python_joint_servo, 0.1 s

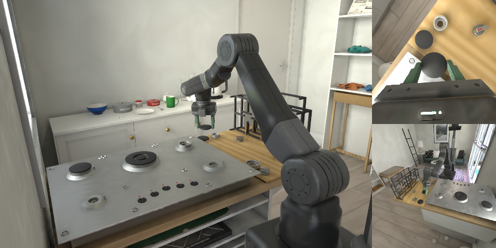R joints -4 53 56 -12 61 49, 751 -56 111, 20 -17 -97, -64 -77 0, 62. Torso joints 459. Base. Camera -372 528 519, 88 -38 -30, -40 -91 -4
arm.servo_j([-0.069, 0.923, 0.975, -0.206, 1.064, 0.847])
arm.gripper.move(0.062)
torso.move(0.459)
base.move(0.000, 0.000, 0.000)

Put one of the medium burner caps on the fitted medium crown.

arm.servo_j([-0.146, 0.877, 1.062, -0.223, 1.040, 0.936])
arm.gripper.move(0.051)
